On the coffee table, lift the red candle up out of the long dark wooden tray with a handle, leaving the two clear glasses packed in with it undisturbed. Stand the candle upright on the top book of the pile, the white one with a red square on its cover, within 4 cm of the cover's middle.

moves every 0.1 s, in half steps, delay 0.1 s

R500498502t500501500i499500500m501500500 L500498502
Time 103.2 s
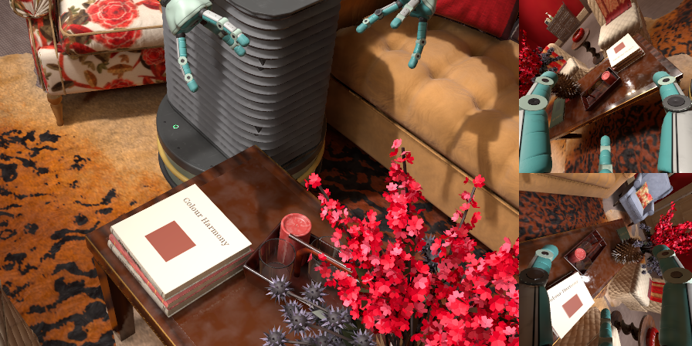C546 R491700522566556450466464413142t500418647i571541647m429541647e388676577 L582717570442547434433519572142t500582647i571459647m429459647e633721669

R512514496502502502500t500509500i492496500m508496500
R528542486505504507500t500512500i490494500m510494500
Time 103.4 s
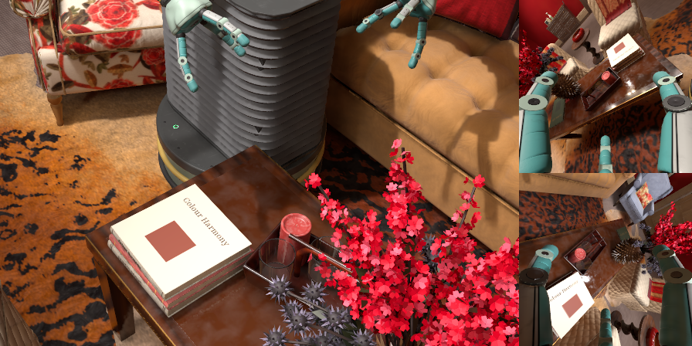C546 R492700521566557450465464413142t500420647i569540647m431540647e388676576 L582718570442548434433519572142t500582647i571459647m429459647e633721669

R547570473508506511500t500511500i491494500m509494500
R558590465510508517500t500508499i491495499m509495499 L500498502
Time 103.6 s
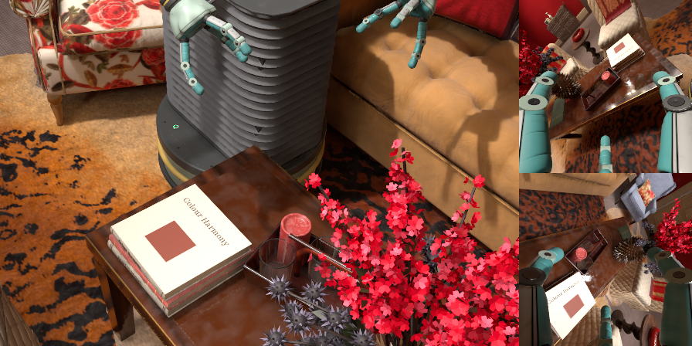C546 R495706520563560451465465413125t500429647i561535647m439535647e392680570 L582718570442548434433519572142t500582647i571459647m429459647e633721669

R563598463513510518500t500506500i491495500m509495500
R565602462513512520500t500505500i491495500m509495500
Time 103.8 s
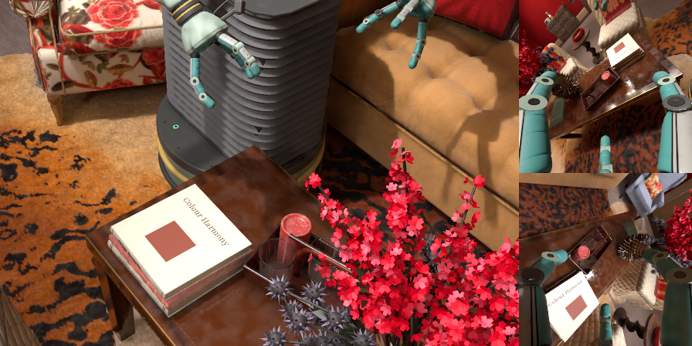C546 R500715516559565451465466413115t500434647i556533647m444532647e398688560 L582718570442548434433518572142t500582647i571459647m429459647e633721669

R565602462513514522500t500506500i490494500m510494500
R565602462513514522500t500507500i496498500m504498500e614600419
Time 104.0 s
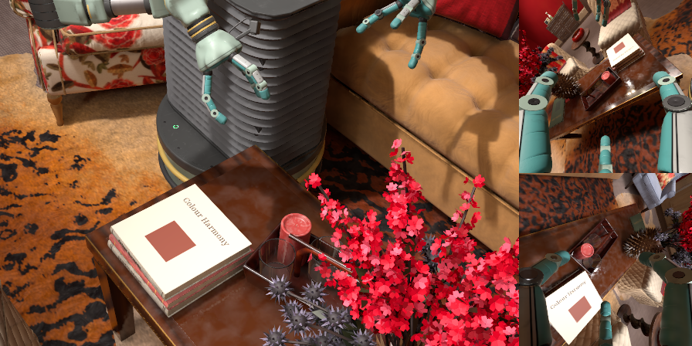C546 R506724513553570452464468413105t500436647i551530647m449530647e407698552 L582718570442548434433518572142t500582647i571459647m429459647e633721669

R565602462514514524500t500508500i496498500m504498500
R565602460516514524500t500508500i497498500m503498500
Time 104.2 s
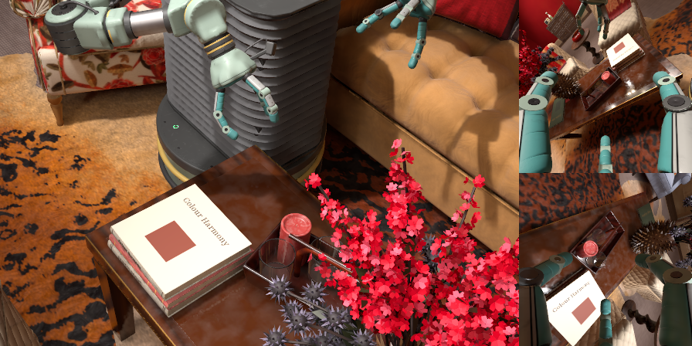C546 R511733509546576453462469413098t500441647i548528647m451528647e417705546 L582718570442548434433518572142t500582647i571459647m429459647e633721669

R563602463516514524500t500500501i493496500m507496500
R561602461515512522500t500509500i481489498m519489498
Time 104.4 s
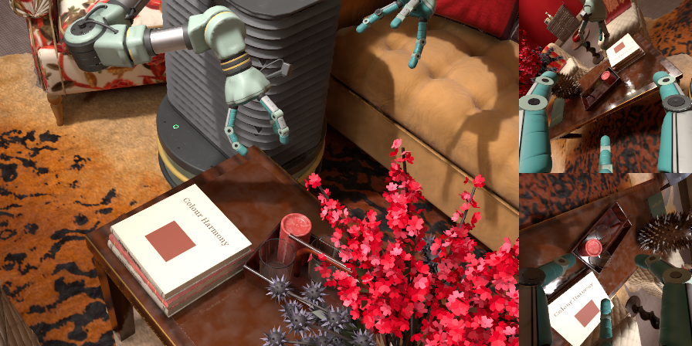C546 R517743506538581456461471413092t500445647i546527647m454527647e427711542 L582718570442548434433518572142t500582647i571459647m429459647e633721669

R559604461513512520500t500502500i500499500m500499500
R557606458513512520500t500506499i497498499m503498499
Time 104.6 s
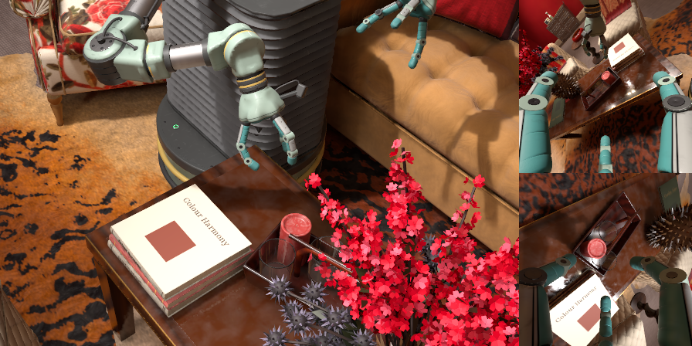C546 R522752502531585458460472413074t500449647i536521646m464521646e436717539 L582718570442548434433518572142t500582647i571459647m429459647e633721669

R551602460511510519500t500498499i510505500m490505500
R543596464508508517500
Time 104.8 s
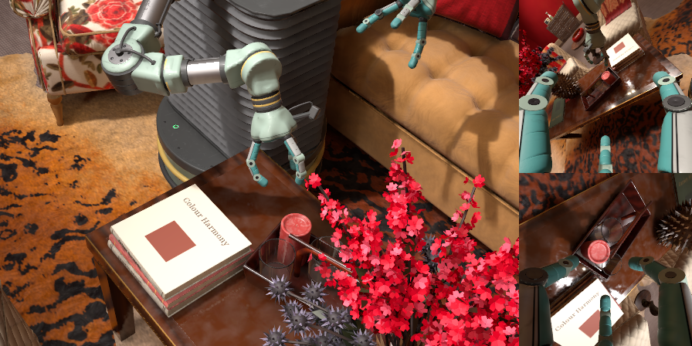C546 R526762498524589461459473413080t500449647i541523646m459523646e445721538 L582718570442548434433518572142t500582647i571459647m429459647e633721669

R534582469506506511500t500498500
R523566475
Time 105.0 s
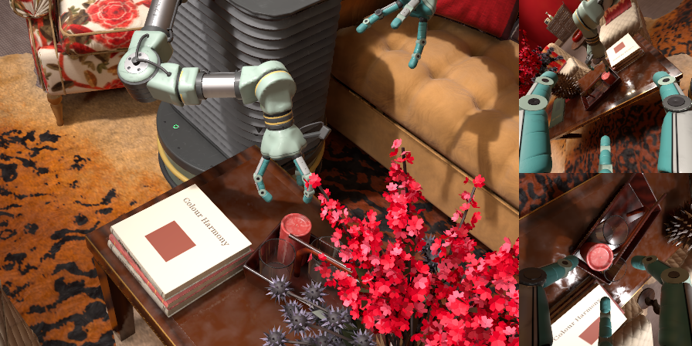C546 R530770495520591462458473413088t500447646i545526646m455526646e451725538 L582718570442548434433518572142t500582647i571459647m429459647e633721669

R514544482
hold
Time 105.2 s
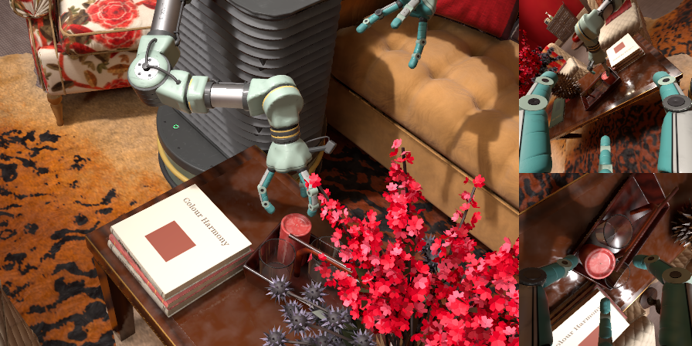C546 R531775493519591463458473413090t500447646i546526646m454526646e454727539 L582718570442548434433518572142t500582647i571459647m429459647e633721669

hold
R500498502500500500500
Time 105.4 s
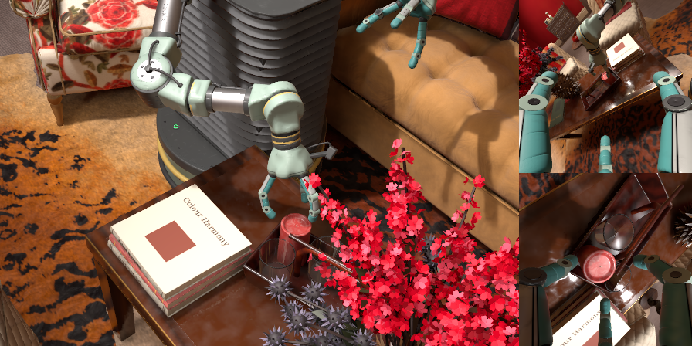C546 R531776493519591463458473413090t500447646i546526646m454526646e454727539 L582717570442548434433518572142t500582647i571459647m429459647e633721669

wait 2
R501508496
R503530490
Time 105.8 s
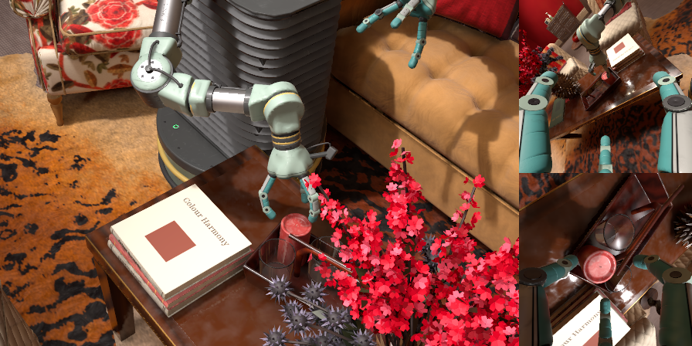C546 R531776493519591463458473413090t500447646i546526646m454526646e454728539 L582718570442548434433518572142t500582647i571459647m429459647e633721669

R502548488
R501558492
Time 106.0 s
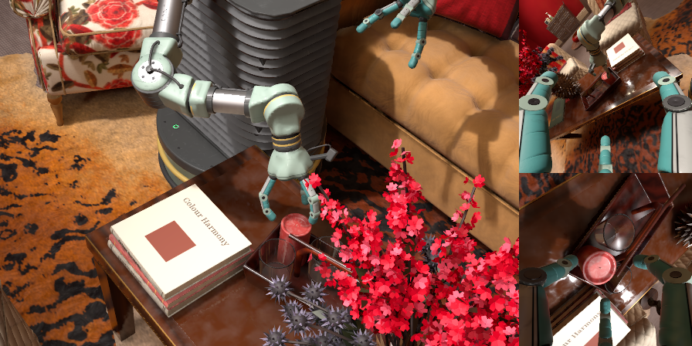C546 R532779492519591463458473413090t500447646i546526646m454526646e455729539 L582718570442548434433518572142t500582647i571459647m429459647e633721669

R499554496
R500550502
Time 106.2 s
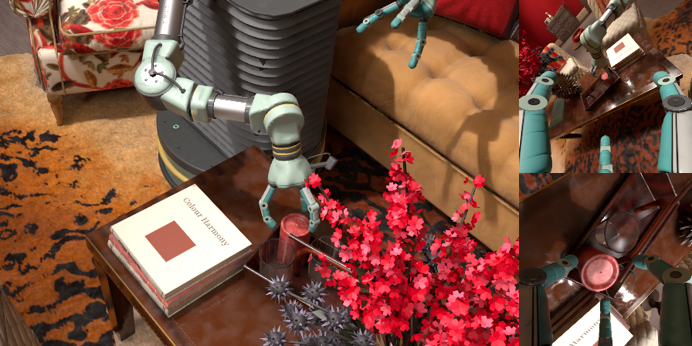C546 R532784491519591463458473413090t500447646i546526646m454526646e456732540 L582718570442548434433518572142t500582647i571459647m429459647e633721669

R500540502
R500534502
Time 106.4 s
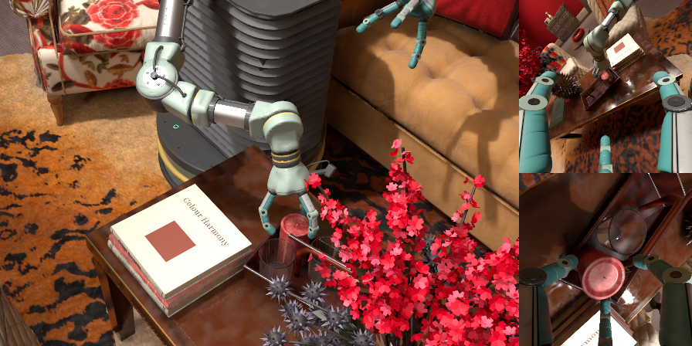C546 R532789491519591463458473413090t500447646i546526646m454526646e457734541 L582718570442548434433518572142t500582647i571459647m429459647e633721669

R500522500
hold
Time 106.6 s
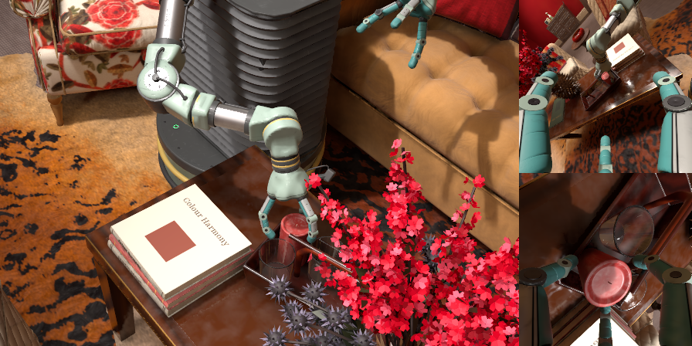C546 R532792491519591463458473413090t500447646i546526646m454526646e457735542 L582718570442548434433518572142t500582647i571459647m429459647e633721669

hold
Rt500501500i499500500m501500500
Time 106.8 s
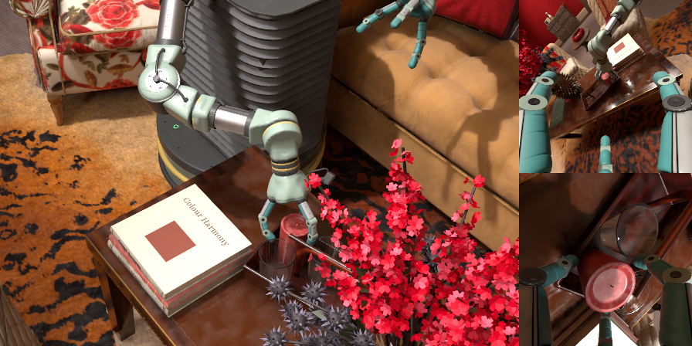C546 R532793491519591463458473413090t500447646i546526646m454526646e457735542 L582718570442548434433518572142t500582647i571459647m429459647e633721669

Rt500505500i495498500m505498500
hold
Rt500505500i495497500m505497500
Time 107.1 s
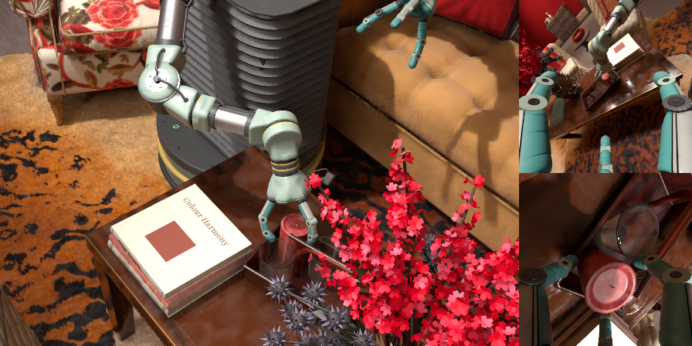C546 R532793491519591463458473413085t500450647i544525646m456525646e457735542 L582718570442548434433518572142t500582647i571459647m429459647e633721669

R498496502t500505500i496497500m504497500
Rt500505500i496497500m504497500
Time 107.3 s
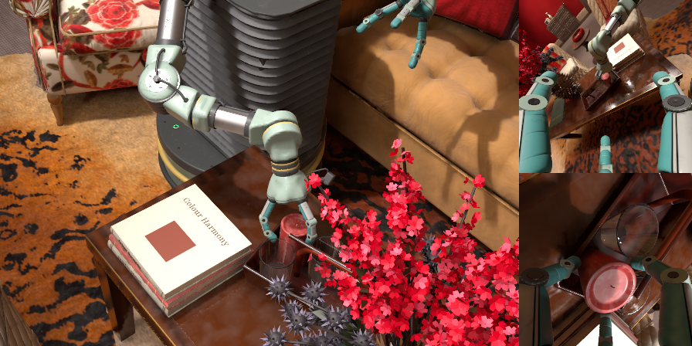C546 R532793491519591463458473413079t500452647i541524646m459524646e457735542 L582718570442548434433518572142t500582647i571459647m429459647e633721669

Rt500505500i496498500m504498500
Rt500505500i496498500m504498500
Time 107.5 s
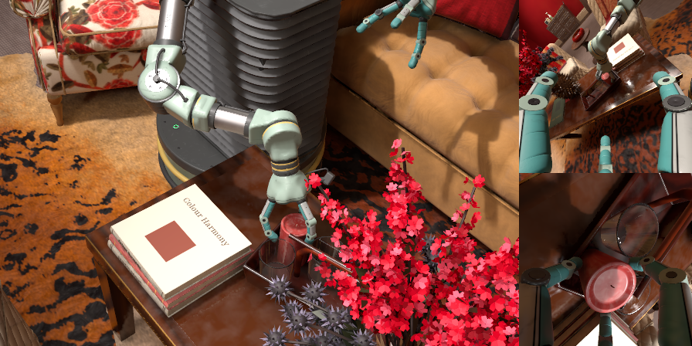C546 R532793491519591463458473413074t500456647i539522646m461522646e457735542 L582718570442548434433518572142t500582647i571459647m429459647e633721669

Rt500505500i496498500m504498500
Rt500499500i500500501m504498500
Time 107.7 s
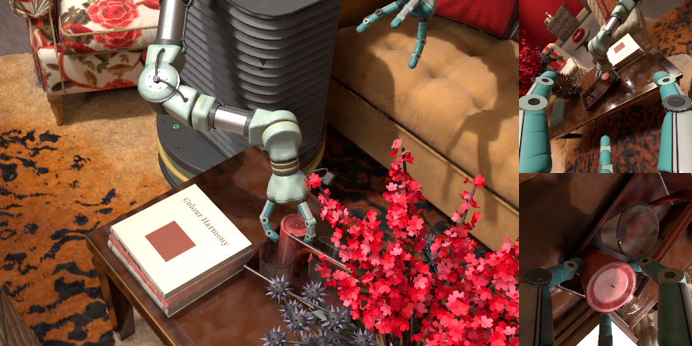C546 R532793491519591463458473413070t500457647i538522646m463521646e457735542 L582718570442548434433518572142t500582647i571459647m429459647e633721669

Rt500499500m504498500
Rt500507499i492495499m507496499
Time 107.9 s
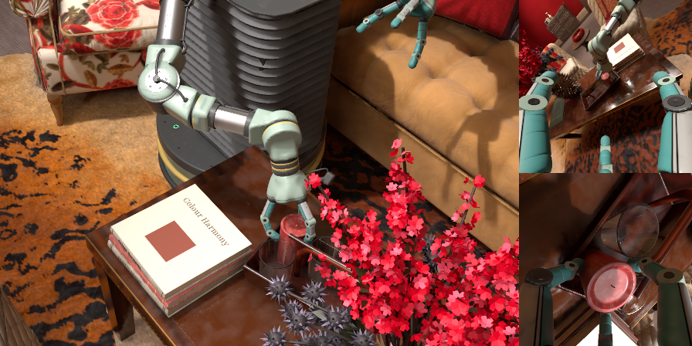C546 R532793491519591463458473413069t500457647i538522647m464521646e457735542 L582718570442548434433518572142t500582647i571459647m429459647e633721669

Rt500520495i478487493m519489494
Rt500529491i467481486m531482487
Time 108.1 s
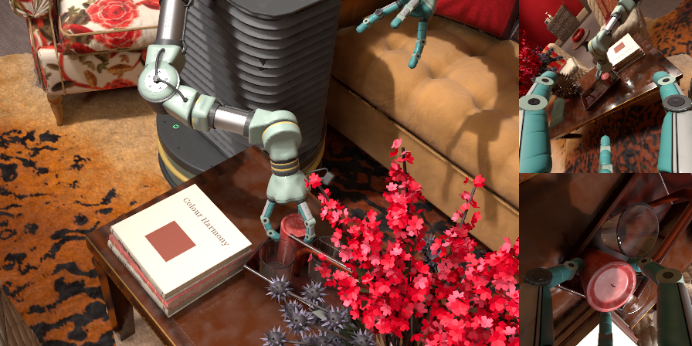C546 R532793491519591463458473413066t500458647i536521647m466520646e457735542 L582718570442548434433518572142t500582647i571459647m429459647e633721669

Rt500530490i466480485m533481485
hold
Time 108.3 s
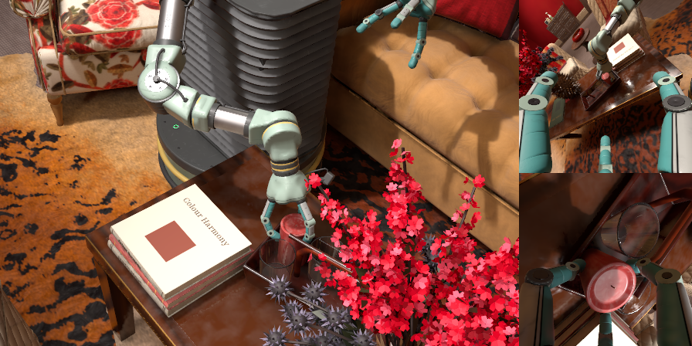C546 R532793491519591463458473413063t500460646i534521646m467519646e457735542 L582718570442548434433518572142t500582647i571459647m429459647e633721669

Ri469480486m532481485
hold
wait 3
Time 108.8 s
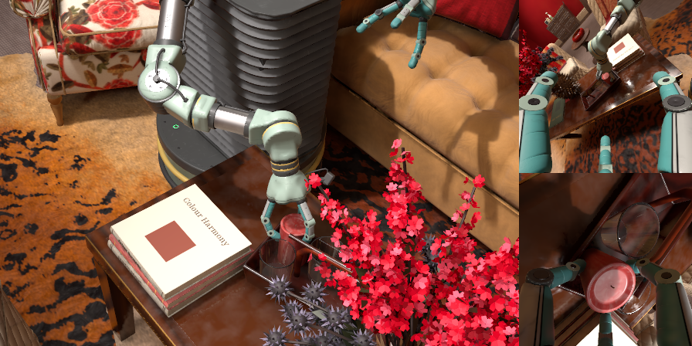C546 R532793491518591463458474413063t500460646i534520646m467519646e457735542 L582718570442548434433518572142t500582647i571459647m429459647e633721669

R500494502
R500492502
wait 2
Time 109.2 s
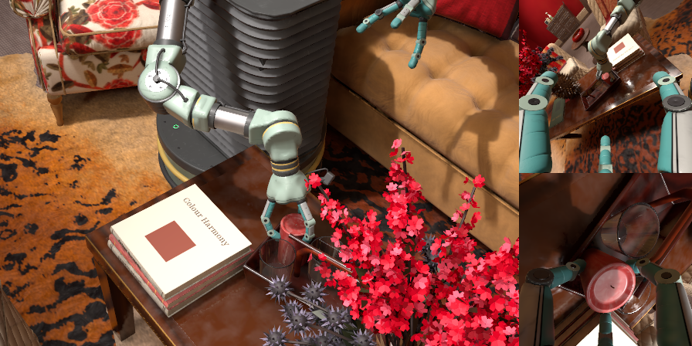C546 R532793491518591463458474413062t500460646i534520646m467519646e457735542 L582718570442548434433518572142t500582647i571459647m429459647e633721669

R501490510490500501500
R503488518484500502500
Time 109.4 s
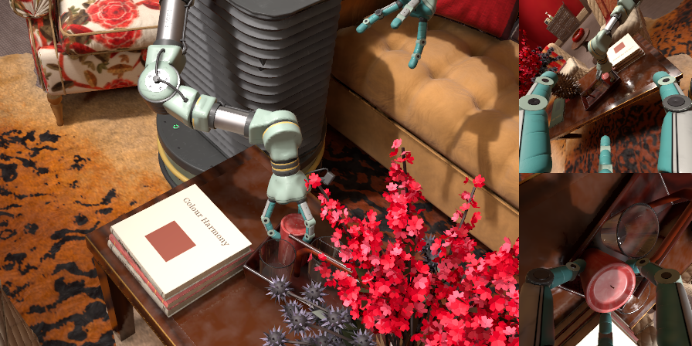C546 R532793491519591463458473413062t500460646i534520646m467519646e457735542 L582718570442548434433518572142t500582647i571459647m429459647e633721669

R505482518484500502500
R501476510
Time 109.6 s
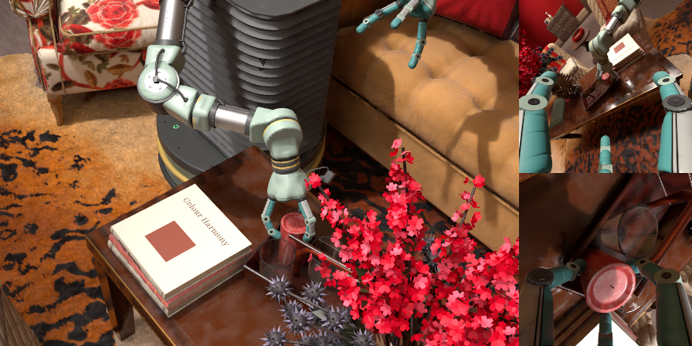C546 R532792492518589458458468415062t500460646i534520646m467519646e456736543 L582718570442548434433518572142t500582647i571459647m429459647e633721669

R501462506
R499452506
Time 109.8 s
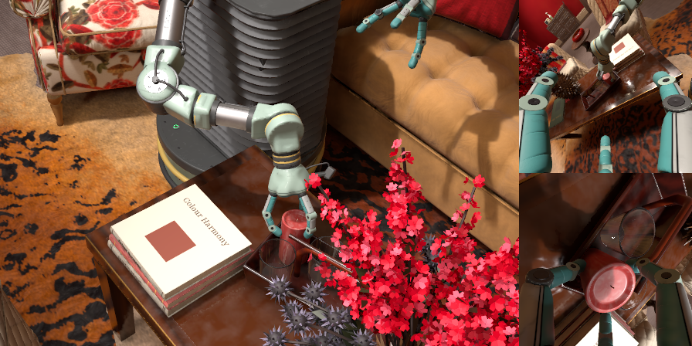C546 R533790493518588456458466416062t500460646i534520646m467519646e456735542 L582718570442548434433518572142t500582647i571459647m429459647e633721669

R501436506i470479486m531480485
R501426508
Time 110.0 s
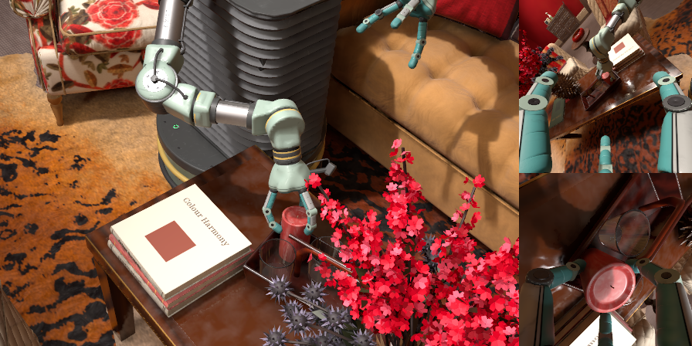C546 R533786493518588456458466416062t500460646i534520646m467519646e455734542 L582718570442548434433518572142t500582647i571459647m429459647e633721669

R501412510
R502400512
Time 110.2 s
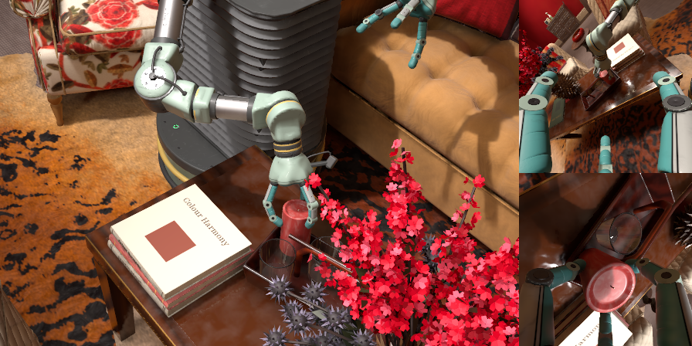C546 R533780494518588456458466416062t500460646i534520646m467519646e455731540 L582718570442548434433518572142t500582647i571459647m429459647e633721669

R502388516
R500378516
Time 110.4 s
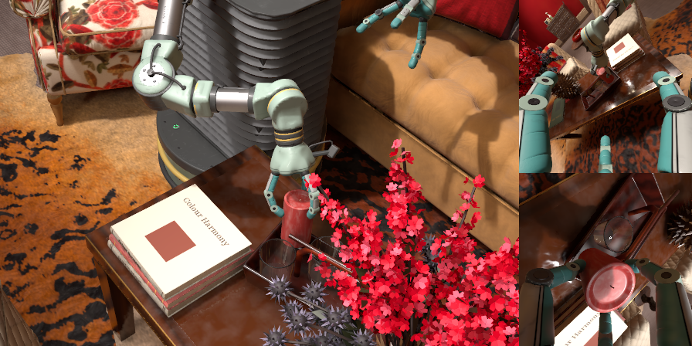C546 R533772495518588456458466416062t500460646i534520646m467519646e455727538 L582718570442548434433518572142t500582647i571459647m429459647e633721669

R488376518500504500500
R468382515502508500500
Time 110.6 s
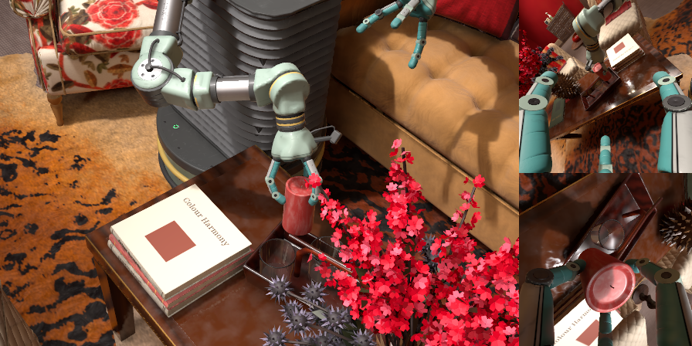C546 R533762496518588456458466416062t500460646i534520646m467519646e455722536 L582718570442548434433518572142t500582647i571459647m429459647e633721669

R434412505504514499500
R402446496504520499500
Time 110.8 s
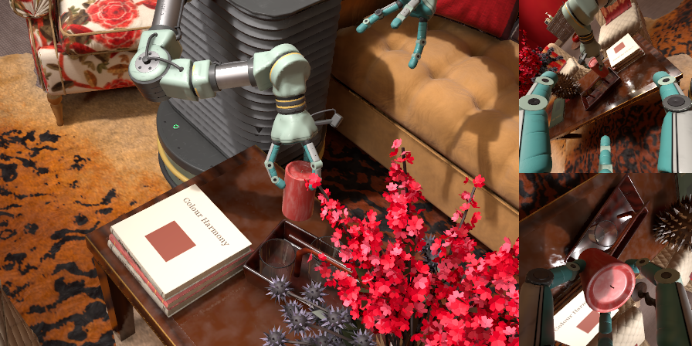C546 R530752497517588456456467417062t500460646i534520646m467519646e452717535 L582718570442548434433518572142t500582647i571459647m429459647e633721669

R380476491506524499500
R371490488506526499500
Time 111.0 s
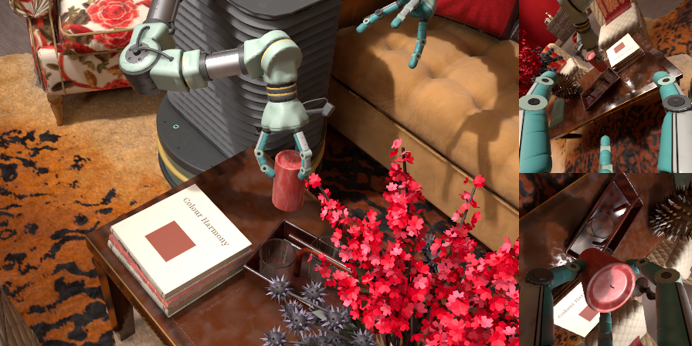C546 R521749496514589456451468419062t500460646i534520646m467519646e444714536 L582718570442548434434518572142t500582647i571459647m429459647e633721669

R371498488506526499500
R373502488506526499500
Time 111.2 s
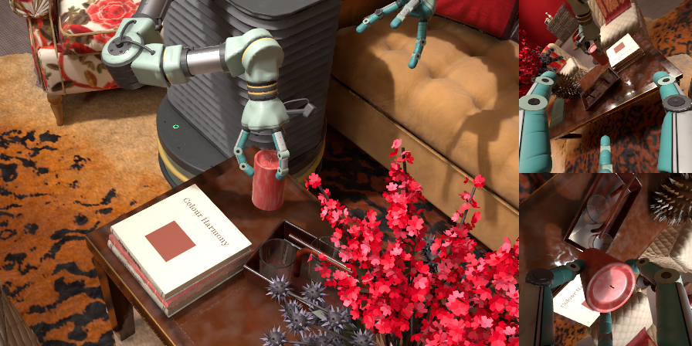C546 R510748495511589457444470423062t500460646i534520646m467519646e435711538 L582718570442548434434518572142t500582647i571459647m429459647e633721669

R375514490506526499500
R379524489506526499500
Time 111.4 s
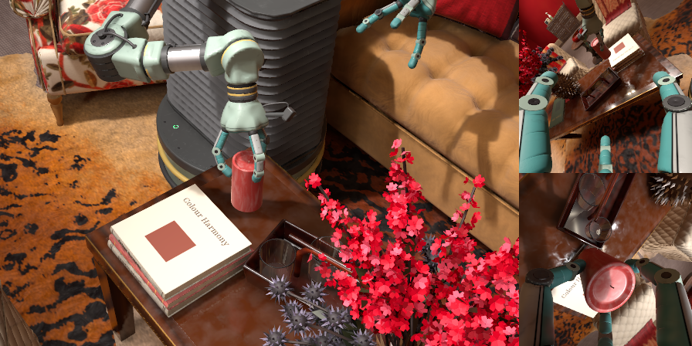C546 R499749494508590458438471427062t500460646i534520646m467519646e426709541 L582718570442548434433518572142t500582647i571459647m429459647e633721669

R385540488504524499500
R391550489504524499500m530479484
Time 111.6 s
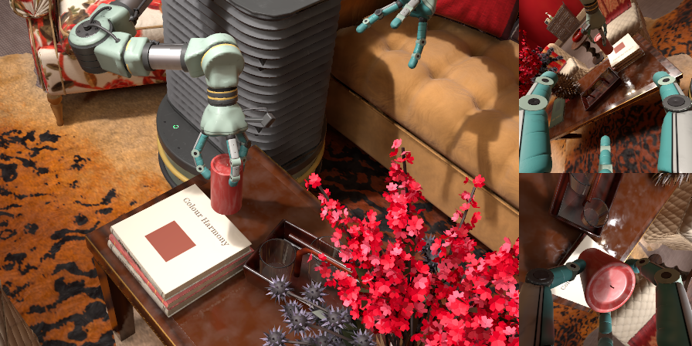C546 R488752493505591459433473431062t500460646i534520646m467519646e419707545 L582718570442548434433518572142t500582647i571459647m429459647e633721669

R408558493504520499500
R424558495504516499500
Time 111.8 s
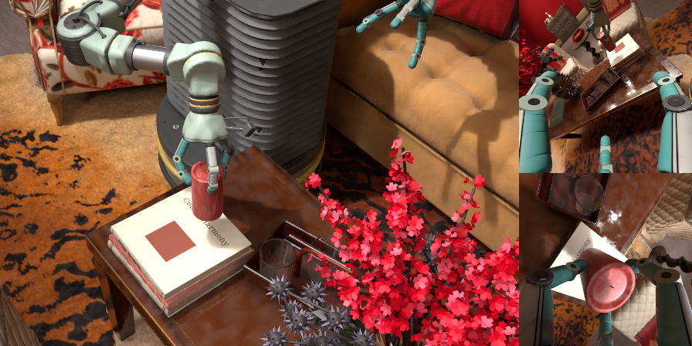C546 R479757491503591460428474436062t500460646i534520646m467518646e414705548 L582718570442548434434518572142t500582647i571459647m429459647e633721669

R447552495502510500500
R461542497
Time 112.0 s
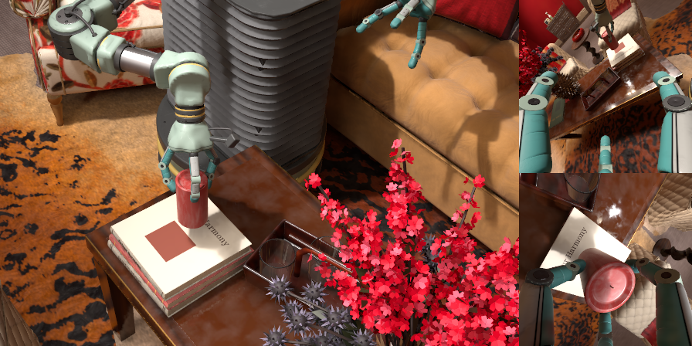C546 R473763491501592461425475439062t500460646i534519646m467518646e411705550 L582718570442548434434518572142t500582647i571459647m429459647e633721669

R478524499i471479487
hold
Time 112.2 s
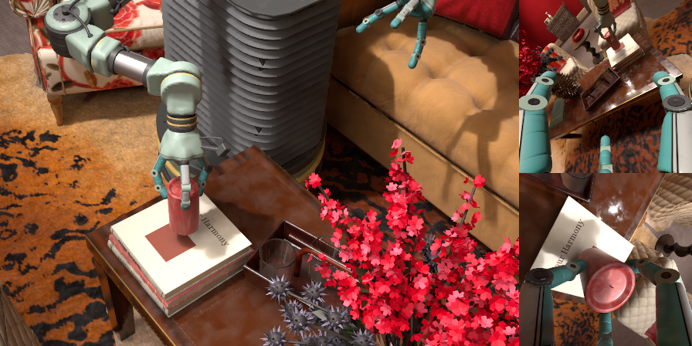C546 R470767490501592461424475440062t500460646i534519646m467518646e410705551 L582718570442548434433518572142t500582647i571459647m429459647e633721669

hold
R501494504
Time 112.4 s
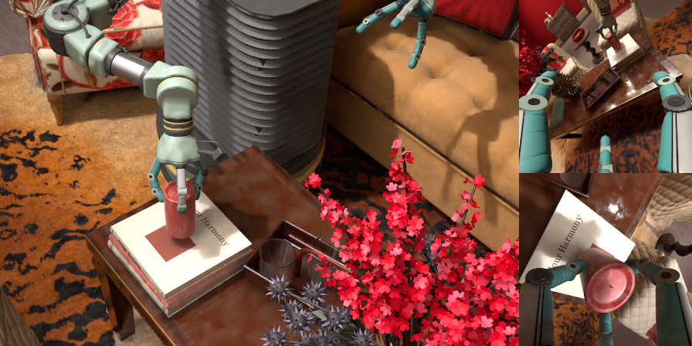C546 R469768490501592461424475440062t500460646i534519646m467518646e410705551 L582718570442548434433518572142t500582647i571459647m429459647e633721669

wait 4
R501494504
hold
hold
hold
